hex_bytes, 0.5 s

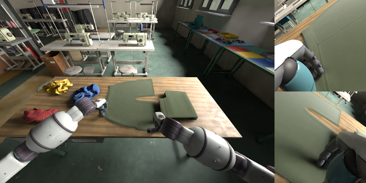R 138 651 302, 0 100 0, 1 0 100, 45, tips 22 25 153, 30 91 155, 6 91 154. L -272 650 424, 0 100 0, 1 0 -100, 45, tips 21 -26 153, 30 -91 155, 6 -91 154. Base. Head 0 45. Camera 1472, 0 71 71, 100 0 0

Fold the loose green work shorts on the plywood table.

800800800800800800BDC7FE85C7FF7F97A580180179E7FE8017FF7FB800800800BEB7FC7B77FE8008817F68008557F9800800800800800
